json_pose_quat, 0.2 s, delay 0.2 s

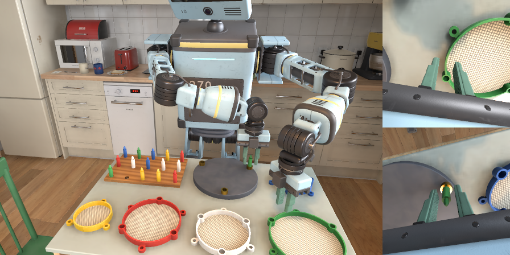R 333 166 161, 1 0 -100, -1 100 0, 30. L 560 248 161, 0 0 -100, 86 50 0, 26. Base. Camera 1178 65 673, -90 -13 -41, -14 99 0
{"right": {"position": [0.333, 0.166, 0.161], "rotation": [0.004, -0.006, 1.000, 0.001], "gripper": 0.030}, "left": {"position": [0.560, 0.248, 0.161], "rotation": [0.000, -0.499, -0.867, -0.001], "gripper": 0.026}, "base": [0.000, 0.000, 0.000]}

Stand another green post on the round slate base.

{"right": {"position": [0.334, 0.162, 0.229]}, "left": {"position": [0.561, 0.248, 0.161]}}
